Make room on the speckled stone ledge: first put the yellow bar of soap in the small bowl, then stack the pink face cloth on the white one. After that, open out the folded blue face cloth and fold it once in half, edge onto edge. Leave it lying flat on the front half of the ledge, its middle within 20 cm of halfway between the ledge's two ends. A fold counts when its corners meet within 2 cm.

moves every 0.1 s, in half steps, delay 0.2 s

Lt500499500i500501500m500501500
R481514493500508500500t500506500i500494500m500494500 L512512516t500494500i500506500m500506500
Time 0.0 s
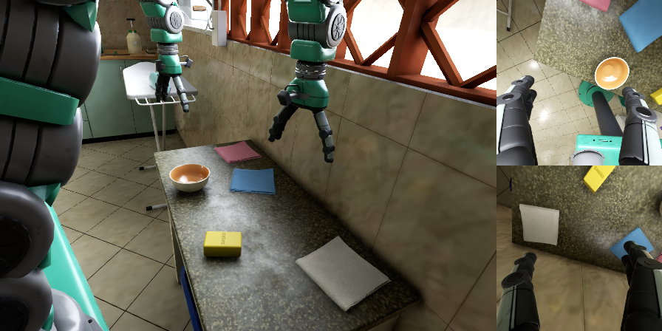C529 R537566389500600500430500571126t500425646i512574647m488574647e497469349 L446568469500600500570500428126t500575645i512426647m488426647e417466423

R450538478500522500500t500512500i500489500m500489500 L533532540t500488500i500512500m500512500
R430554469500532500500t500511500i500489500m500489500 L545546555t500489500i500511500m500511500
R428554468500534500500t500509499i500490499m500490499 L548550560t500491500i500511500m500511500
R426552468500532500500t500507500i500489500m500489500 L550548561t500493500i500511500m500511500
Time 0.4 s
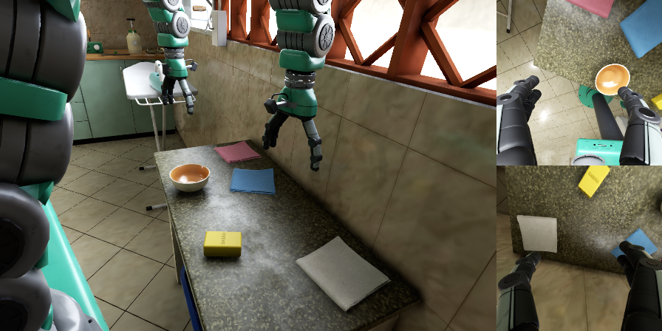C529 R530571386500600500438500579114t500434646i512565647m488565647e493469348 L451572475500600500570500428114t500566646i512435647m488435647e420469428

R426556468499532502500t500506500i500489500m500489500 L548548560t500494500i500511500m500511500
R427556470499534502500t500506500i500495500m500495500 L550548563t500494500i500511500m500511500
R427554470499534502500t500506500i500496500m500496500 L550548561t500494500i500511500m500511500
R433562470499532502500t500507500i500496500m500496500 L538538545t500493500i500511500m500511500
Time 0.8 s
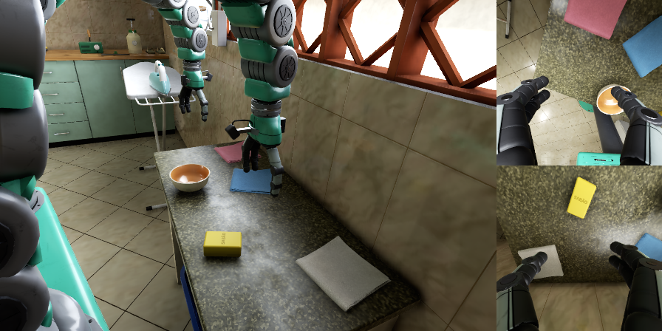C529 R514584380500600500460500592092t500443646i512552647m488552647e482471347 L461582488499600499570500429091t500557646i512448647m488448647e429480442

R443572475500532500500t500504501i500493500m500493500 L516518519t500492500i500511500m500511500
R455580482500532500500t500498500i500498500m500498500 Lt500491500i500512500m500512500
R469588486499532502500t500502500 Lt500491500i500511500m500511500
R485578494500524500500t500510500i500493500m500493500 Lt500491500i500505500m500505500
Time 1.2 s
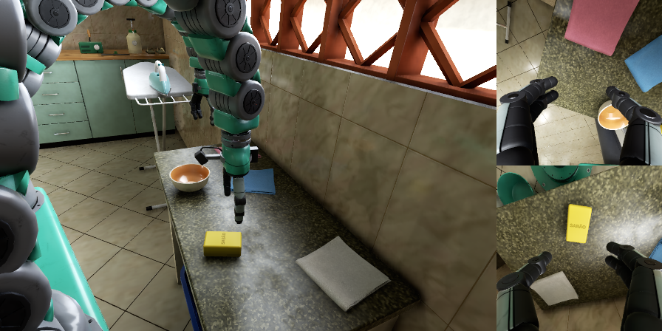C529 R500598374501600500484500599081t500449646i512547647m488547647e473476349 L467589495500600499570500429070t500548646i512462647m488462647e435489451

R493560496500510500500t500502499i500501500m500501500 Lt500491500i500504500m500504500
R498536499t500499499 Lt500489500
R500514500 Lt500496499i500506499m500506499
Rt500499500 Lt500487497i500512497m500512497
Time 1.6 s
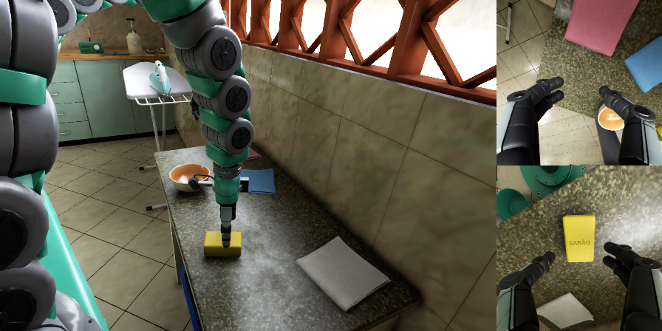C529 R497614372500600499498501600075t500453646i512545647m488545647e476486356 L467589495500600500570500428051t500537646i512469647m488469647e435489450

Lt500498500i500501500m500501500
Lt500499501i500496501m500496501
Lt500502501
hold
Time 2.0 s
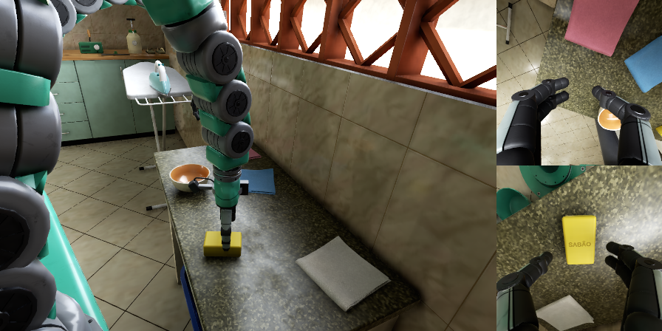C529 R497614372500600500497500600080t500451645i512548647m488548647e477487356 L467589495500600500570500428036t500529645i512476646m488476646e435489450

hold
R499504502t500501500
R493520504t500505500i500496500m500496500
R488536505
R491544504t500499500i500500499m500500499
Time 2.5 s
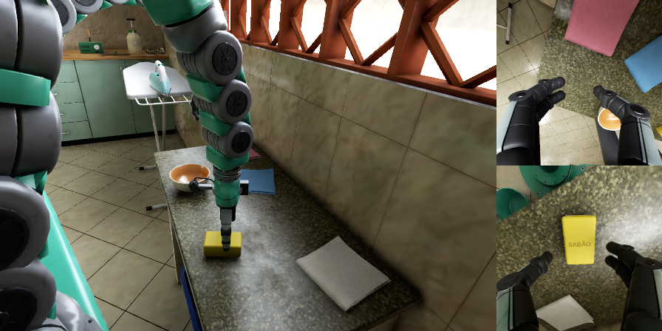C529 R497615373500600500497500600080t500451646i512548647m488548647e477487356 L467589495500600500570500428042t500530646i512471647m488471647e435489450

R496542501t500502500i500498500m500498500
R498526501t500499500i500498500m500498500
Rt500501500
Rt500506500i500494500m500494500
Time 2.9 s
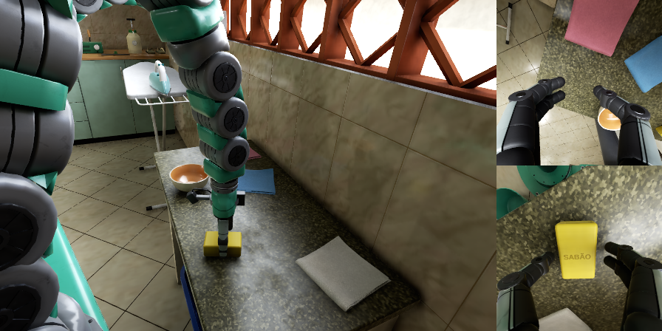C529 R495623373500600499497501600075t500454646i512546646m488546646e480494361 L467589495500600500570500428042t500530646i512471647m488471647e435489450

R501500498t500504500i500496500m500496500
Rt500509500i500492500m500492500
Rt500512500i500488500m500488500
Rt500508500i500493500m500493500
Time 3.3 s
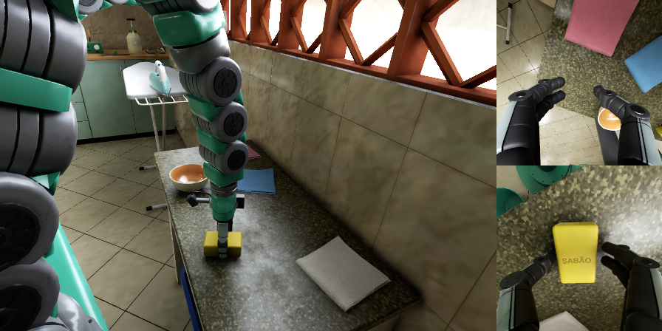C529 R495624373500600500497500600065t500458646i512541647m488541647e480495361 L467589495500600500570500428042t500530646i512471647m488471647e435489450

Rt500502500i500499500m500499500
Rt500504498i500498499m500498499
Rt500508498i500494499m500495499
hold
Rt500511498i500490499m500491499
hold
Rt500512498
R500494500
R500470500
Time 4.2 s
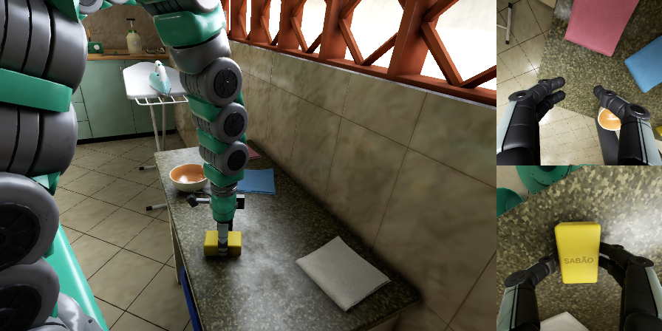C529 R495625373500600500497500600050t500465645i512533647m488533647e480495361 L467589495500600500570500428042t500530646i512471647m488471647e435489450

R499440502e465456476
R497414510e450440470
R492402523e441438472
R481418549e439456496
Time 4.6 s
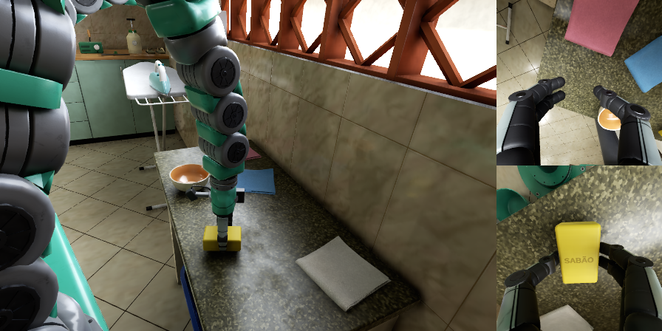C529 R495618373500600500497500600050t500466645i512533647m488533647e477490359 L468589495500600500570500428042t500530646i512471647m488471647e435489450

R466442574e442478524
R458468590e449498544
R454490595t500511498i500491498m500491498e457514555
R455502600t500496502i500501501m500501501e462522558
